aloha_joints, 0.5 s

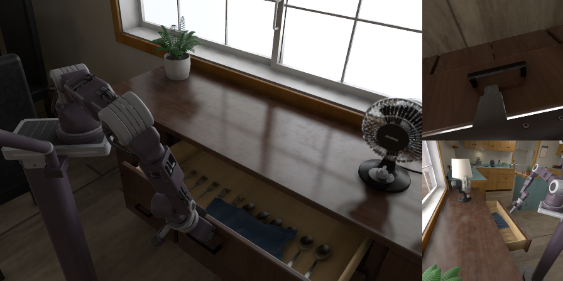R joints 60 75 20 102 55 16 -153, 430 -157 87, 38 38 -84, -70 71 0, 0. Camera 387 -815 856, 6 82 -57, 100 -7 0
[1.051, 1.305, 0.356, 1.786, 0.961, 0.272, -2.674, 0.00]

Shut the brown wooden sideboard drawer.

[0.902, 1.336, 0.464, 1.758, 1.044, 0.150, -2.609, 0.00]
